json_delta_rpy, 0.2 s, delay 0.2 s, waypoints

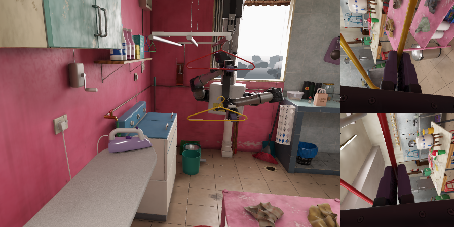R 706 97 581, 97 24 0, 0 0 -100, 6. L 590 133 243, 85 37 -38, -35 -15 -93, 6. Base. Camera 2154 280 683, -90 -35 -26, -36 93 1

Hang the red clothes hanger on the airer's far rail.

{"right": {"position": {"x": 2.1, "y": -6.2, "z": -16.8}, "rotation": {"roll": 0.0, "pitch": 0.1, "yaw": 0.0}, "grip": 0.00}, "left": {"position": {"x": -0.3, "y": 0.6, "z": 0.0}, "rotation": {"roll": 0.1, "pitch": 0.2, "yaw": 0.1}, "grip": 0.00}, "base": {"forward": -0.5, "left": 0.0, "turn_left": 0.0}}
